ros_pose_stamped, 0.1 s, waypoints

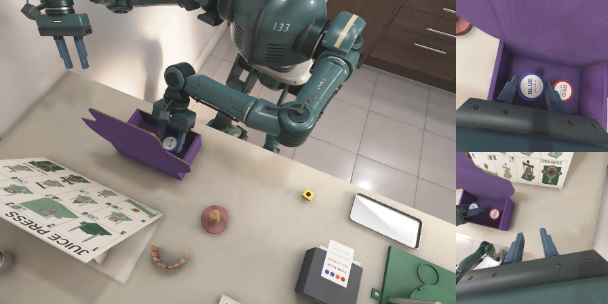R 501 -352 1063, 41 30 -86, 56 -83 -1, 33. L 506 -56 922, 52 6 -86, 12 -99 0, 52. Base. Camera 714 274 1604, -37 -23 -90, -56 83 2
right_pose: {position: {x: 0.5012, y: -0.3523, z: 1.0633}, orientation: {x: -0.922, y: -0.283, z: -0.250, w: 0.084}}
right_gripper: {position: 0.0327}
left_pose: {position: {x: 0.5063, y: -0.0565, z: 0.9222}, orientation: {x: -0.961, y: -0.057, z: -0.269, w: 0.015}}
left_gripper: {position: 0.0521}
base: {forward: 0.0000, left: 0.0000, turn_left: 0.000}

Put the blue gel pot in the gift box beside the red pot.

right_pose: {position: {x: 0.5009, y: -0.3531, z: 1.0645}, orientation: {x: -0.922, y: -0.283, z: -0.251, w: 0.084}}
left_pose: {position: {x: 0.5063, y: -0.0565, z: 0.8902}, orientation: {x: -0.961, y: -0.053, z: -0.272, w: 0.010}}
left_gripper: {position: 0.0414}
base: {forward: 0.0001, left: -0.0005, turn_left: 0.000}
